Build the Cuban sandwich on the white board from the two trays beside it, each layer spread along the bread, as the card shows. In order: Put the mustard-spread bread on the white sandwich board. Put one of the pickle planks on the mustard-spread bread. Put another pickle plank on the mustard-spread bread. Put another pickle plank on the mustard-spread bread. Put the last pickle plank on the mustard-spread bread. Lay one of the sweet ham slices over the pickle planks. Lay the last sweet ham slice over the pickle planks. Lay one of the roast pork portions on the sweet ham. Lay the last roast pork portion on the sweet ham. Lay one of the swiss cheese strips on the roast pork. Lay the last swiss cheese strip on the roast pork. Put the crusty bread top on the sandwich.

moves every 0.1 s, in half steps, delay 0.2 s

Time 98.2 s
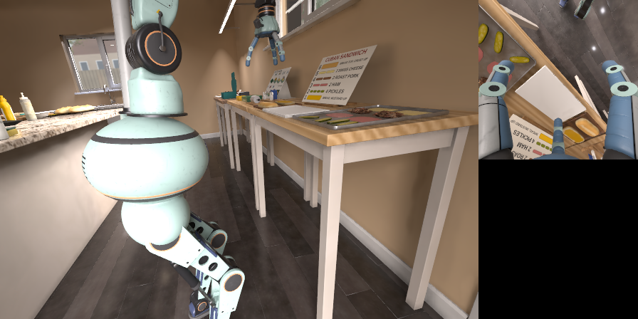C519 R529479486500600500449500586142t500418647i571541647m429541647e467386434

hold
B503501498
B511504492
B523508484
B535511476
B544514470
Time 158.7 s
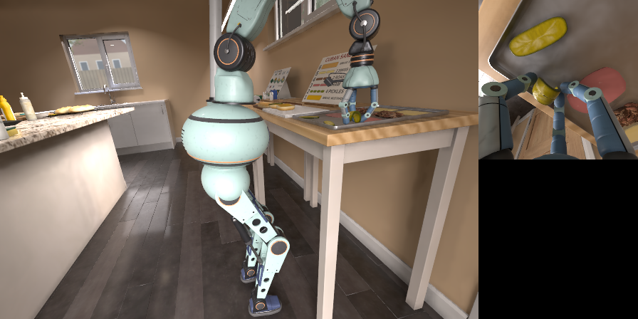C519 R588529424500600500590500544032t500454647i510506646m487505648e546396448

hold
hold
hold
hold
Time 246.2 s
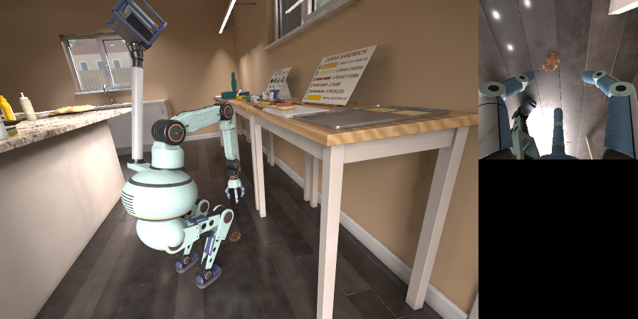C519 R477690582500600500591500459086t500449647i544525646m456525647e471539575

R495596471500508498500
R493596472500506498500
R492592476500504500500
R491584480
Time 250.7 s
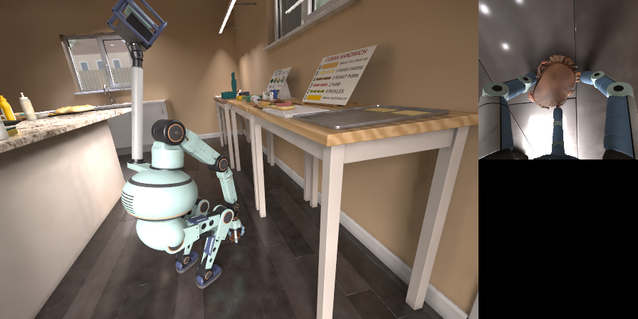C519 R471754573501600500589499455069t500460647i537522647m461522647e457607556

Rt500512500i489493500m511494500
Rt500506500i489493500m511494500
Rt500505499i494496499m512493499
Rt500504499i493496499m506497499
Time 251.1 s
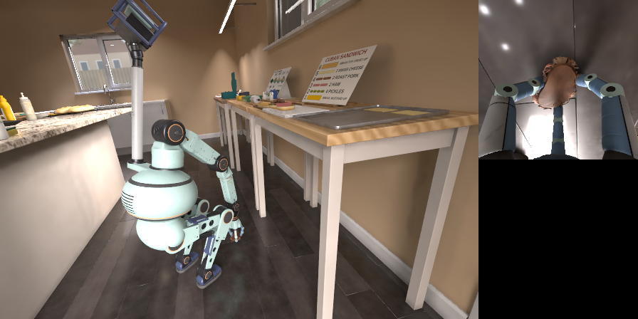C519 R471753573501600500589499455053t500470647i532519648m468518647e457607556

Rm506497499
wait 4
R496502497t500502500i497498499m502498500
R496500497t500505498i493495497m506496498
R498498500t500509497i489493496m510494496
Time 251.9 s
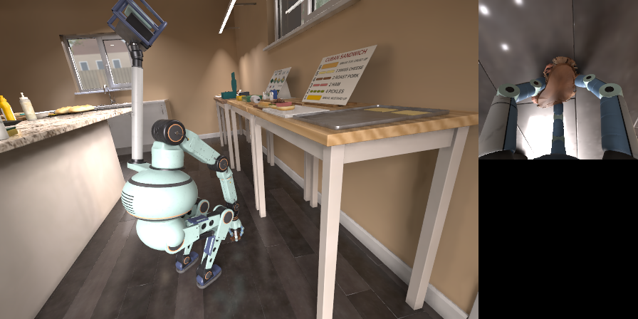C519 R471753573501600500590499455048t500472647i531518648m473516647e457607556

R500494502t500509497i489493496m510493496
R500490500m508495497
R500486500t500506498i493495498
R500482500t500506498m506496498
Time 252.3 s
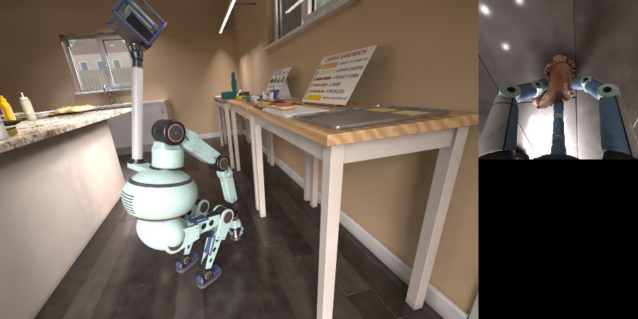C519 R471752573500600500589500455036t500476646i524515645m479513645e458605557

R500474502
R500470500t500506498i495496498m505496498
R500466500t500505498m505496498
R500470500t500502500i499500501m501498500
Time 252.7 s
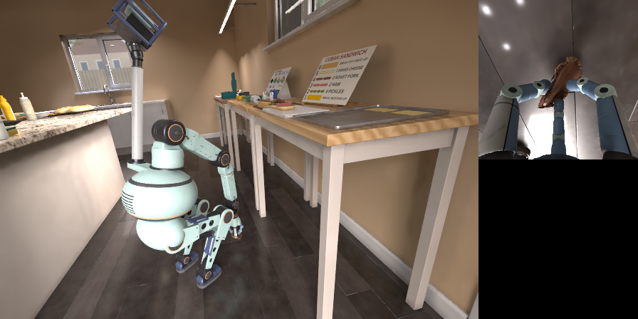C519 R471747573500600500590500455025t500480644i519511644m483511644e461599561

R500482500t500500501i502501502m499500501
R500494500t500499501i503502502m498501501
Rm498501501
Rt500500501i502501501
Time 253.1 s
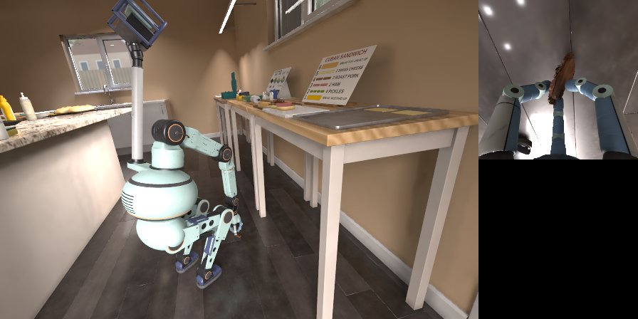C519 R471743572500600500589500455025t500481645i519511645m483510644e463595563

Rt500493502i502501502m495502502
Ri502501501
hold
hold
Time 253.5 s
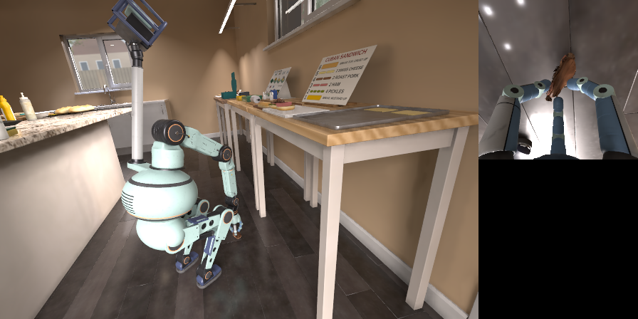C519 R471743573500600500589500455033t500476647i522513647m479512646e463595563

Rm499501500
Ri503501500m498502500
Ri505503501m495503501
hold
Ri505503501m495503501
Ri505503501m495503501
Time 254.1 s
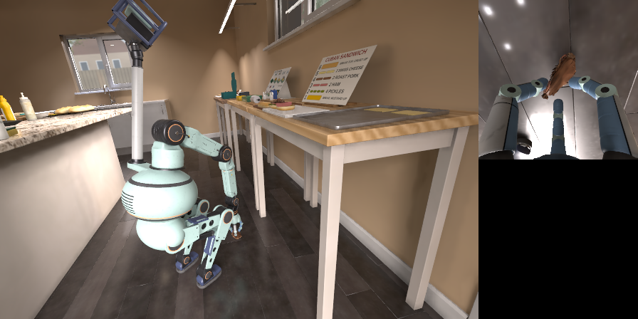C519 R471743573500600500589500455042t500474647i527515647m474515647e463595563

Ri505503501m495503501
Ri505503501m495503501
Ri505503501m495503501
Ri505503501m495503501
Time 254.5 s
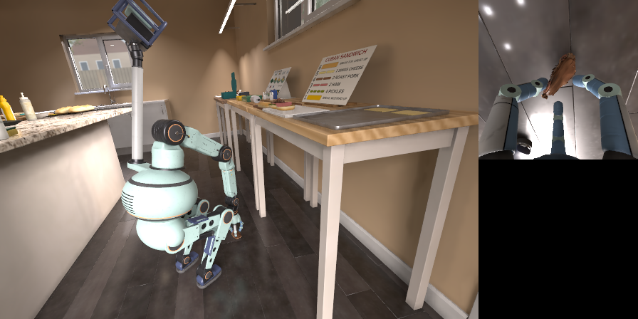C519 R471743573500600500589500455050t500474647i532518648m469518648e463595563

Ri505503501m495503501
Ri505503500m495503500
Ri505503500m495503500
Ri505503500m495503500
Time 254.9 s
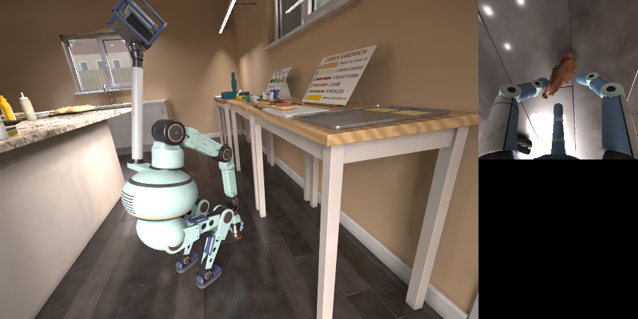C519 R471743573500600500589500455061t500474647i539522649m462522649e463595563

Ri505503500m495503500
R509504495i504503500m496502500
R518506491i504502499m496502499
R522506488i503502499m497502499
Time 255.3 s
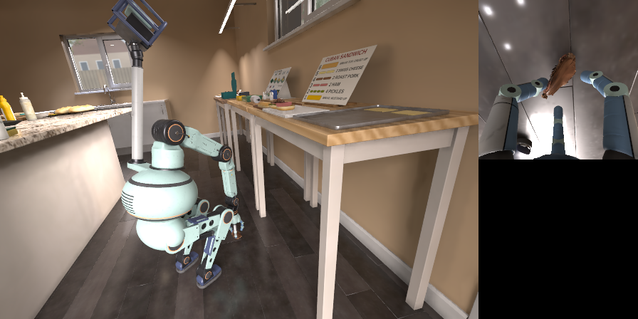C519 R472743572500600500589500455068t500474647i543525649m457525649e463595562

R524506488i504502499m496502499
R524506488i504502499m496502499
R522504488i504502499m496502499
R525504486i504502499m496503499
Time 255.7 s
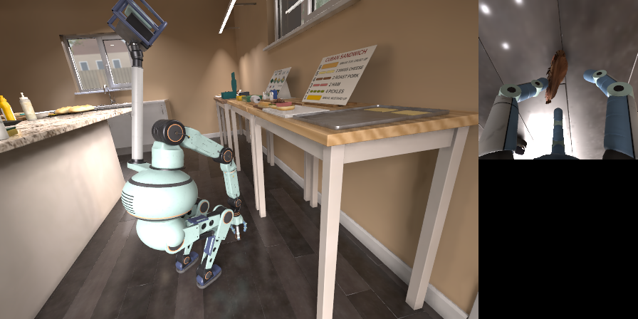C519 R477745569500600500589500455076t500474647i548528648m452527648e465597559

R524502488i504503499m496503499
R514502492i504503499m496503499
Ri504502499m496502499
hold
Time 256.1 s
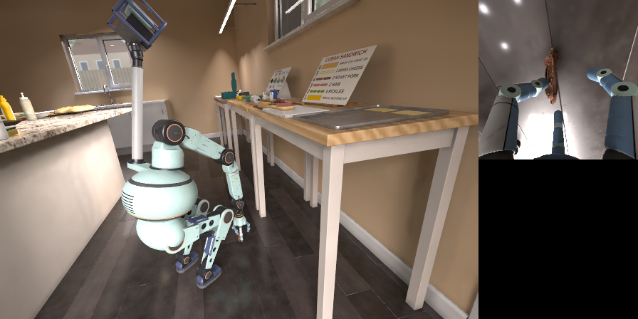C519 R481745567500600500589500455083t500474647i553531647m448531647e467598556

Rm498501500
R502500500
R510500502
R520500501
R524502500
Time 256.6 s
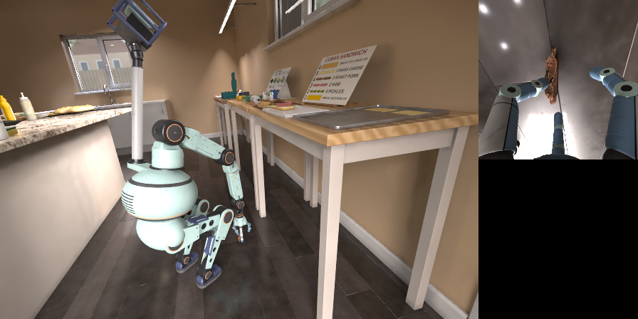C519 R482745568500600500589500455086t500474647i555531646m445532647e468598556

R524502500
R522502500
R522502502
R516502503
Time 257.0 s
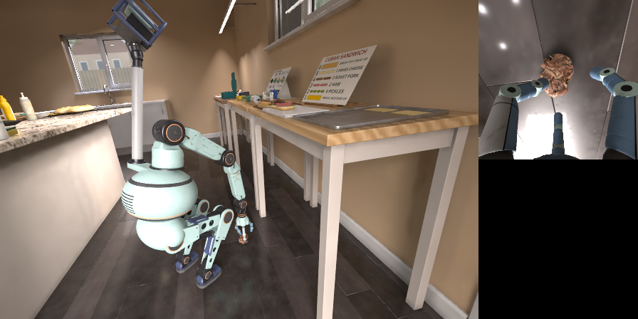C519 R487745568500600500590500455086t500474647i555531646m445532647e468599553

R506500501
hold
hold
hold
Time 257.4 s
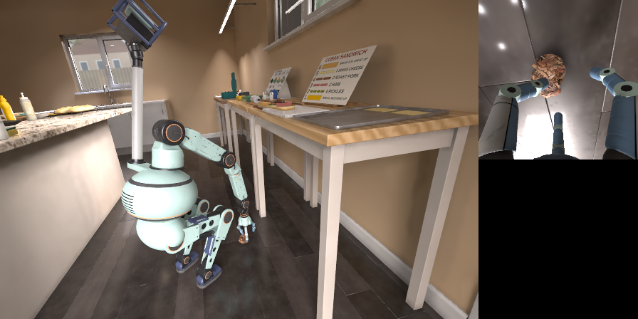C519 R489745568500600500589500455086t500474647i555531646m445532647e469600552

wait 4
R498498500500492500500t500477500i488493500m513493500
R496498501500484500500
R496496501500476500500t500483499
R494494501500470500500i496498500
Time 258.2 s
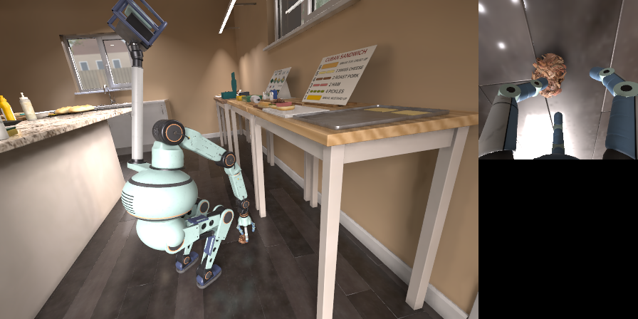C519 R489745568500600500592500461084t500456648i546527646m454527647e469600553

R492494501500468500500m501499500
R490494498500468500500
R492496499500474500500
R496496501500482500500
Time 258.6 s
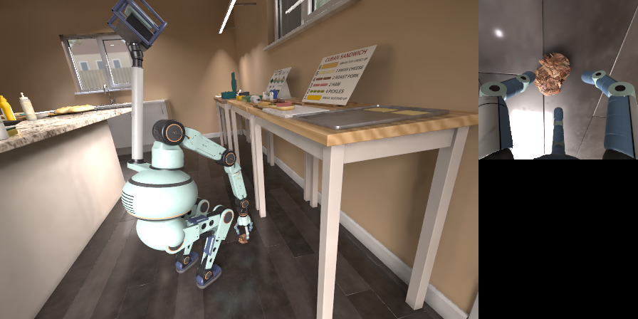C519 R487744568500600500599500483083t500451647i543525646m457525647e469598554

R498498500498490500500
hold
R500500500
hold
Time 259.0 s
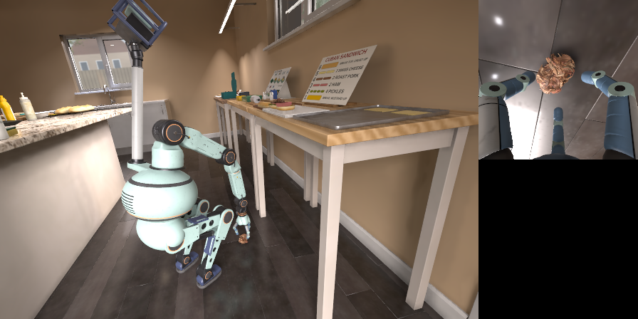C519 R487744568501600500600499492083t500451647i543525646m457525647e469597555

hold
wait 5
R500516500
R498534500
R498538502
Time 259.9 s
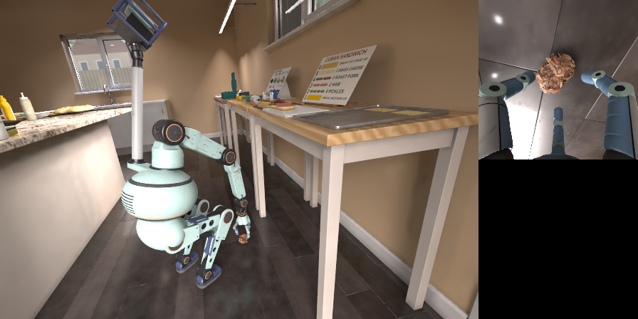C519 R487746568500600499600499492083t500451647i543525646m457525647e468599554

R498536502502500500500
R498530500
R500522500
R500512500
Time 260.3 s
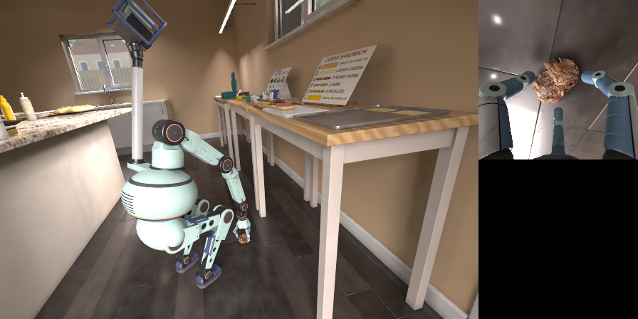C519 R486752568500600500600500492083t500451647i543525646m457525647e463609548

R500504500500500500500
hold
hold
Rt500506500i495497500m505497500
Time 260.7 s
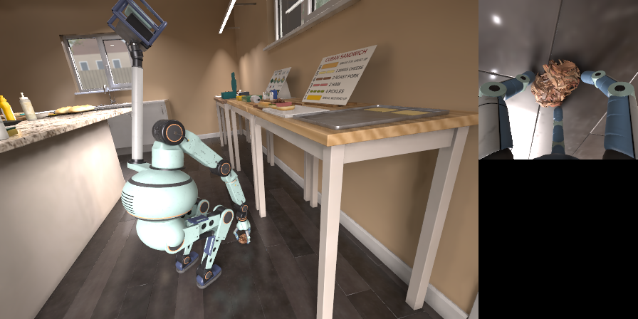C519 R486754568500600500600500492082t500451647i543524646m457525646e461611547

Rt500512500i489494500m511494500
Rt500512500
Rt500512500i490494500m511494500
Rt500512500i490494500m511494500
Rt500513500i490494500m511494500
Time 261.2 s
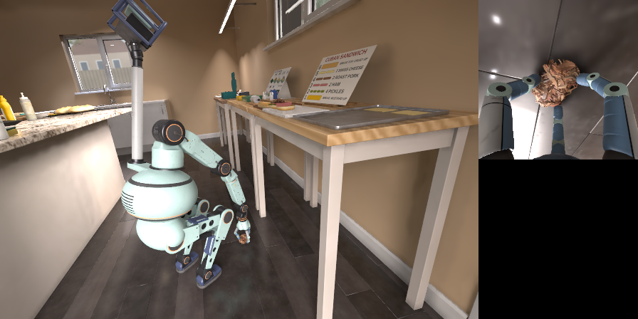C519 R486754568500600500600500492063t500463647i533519646m463521647e461611547

Rt500514499i489494500m511494500
Rt500511499i490494500m511493500
Rt500509498i494497499m505496499
Rt500502499i493497499m507496499
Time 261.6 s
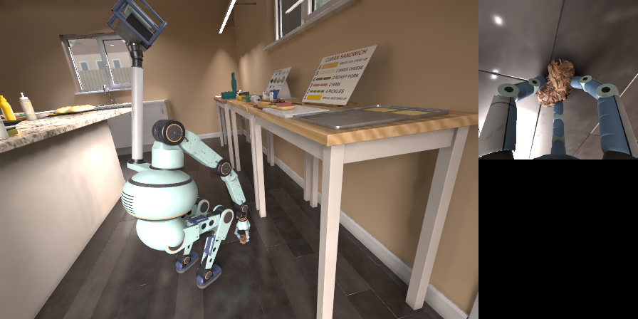C519 R486753568500600500600500492043t500472648i525514648m473515648e461610547

Ri497499499m508497499
hold
Rm508497499
hold
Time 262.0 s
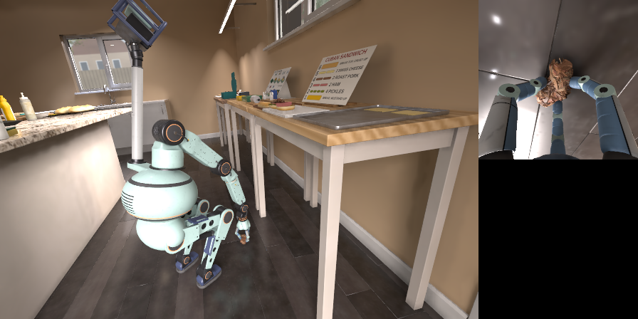C519 R487753568500600500600500492043t500471648i525514648m474514648e461610547

Rt500504498i496498498m505498498
Rt500508498i492496497m509496497
Rt500511496i488493495m513493495
hold
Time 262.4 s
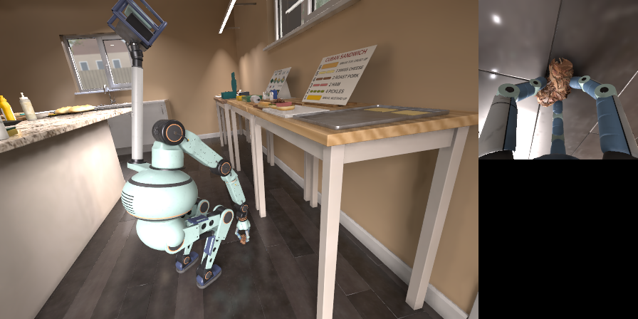C519 R486753568500600499600500492039t500472647i523514647m476514647e461610547

hold
hold
hold
hold
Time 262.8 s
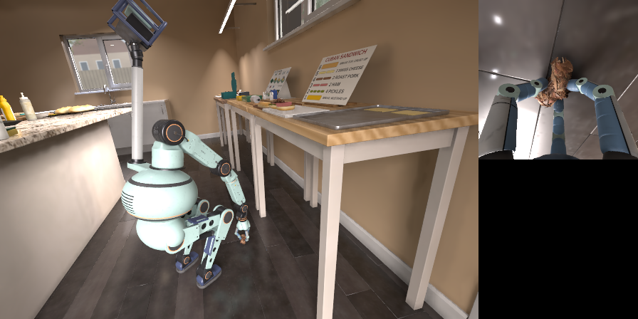C519 R486754568499600500600501492032t500473646i519512645m481512646e461611547

hold
Ri494496498
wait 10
R502496500
R502488500
R500478500
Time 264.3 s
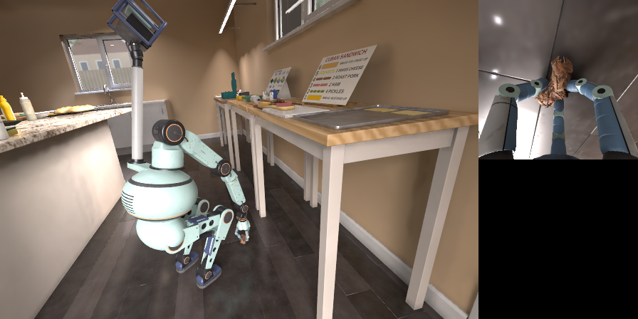C519 R486753568500600500600500492030t500474646i518512645m482512645e462610547

R500468500
R500460500
R502454500
R502454500
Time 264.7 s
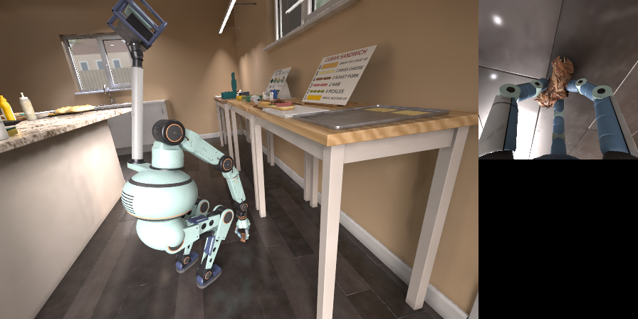C519 R486747568500600500600500492030t500474646i518512645m482512645e467601553

R500460498
R498476498
hold
hold
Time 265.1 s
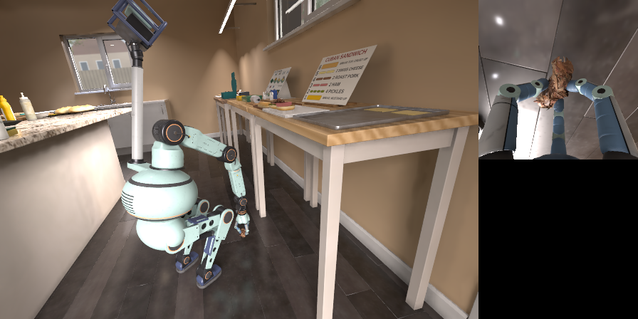C519 R486739568500600500600500492030t500475646i518512645m482512645e472592557

hold
hold
R501486504
R501470508t500507498
R500456510500498500500
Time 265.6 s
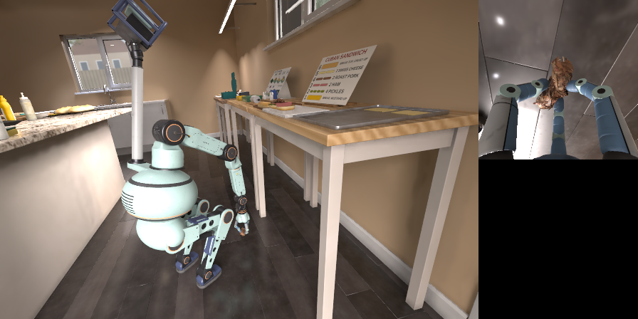C519 R486738568500600500600500492029t500475646i518512645m482511645e472590558

R502442513t500507498m505496498
R501426518500498500500i495495498
R501414520t500507498m505496498
R501408520500496502500i494495498
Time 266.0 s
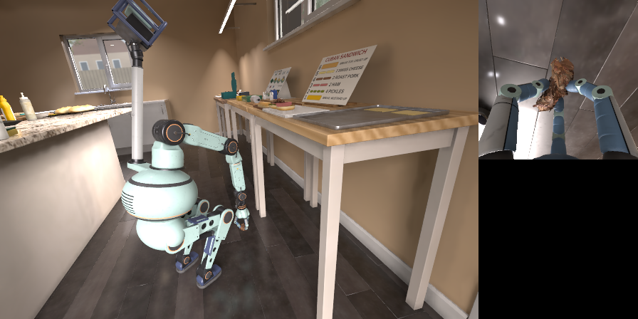C519 R486725572500600500600500493028t500476646i517512645m483511645e475577563

R499406520500496502500m505495498
R497404520500496500500t500507498i494495497m506495498
R492406521500494500500
R490406523500494502500i494495497m506495497
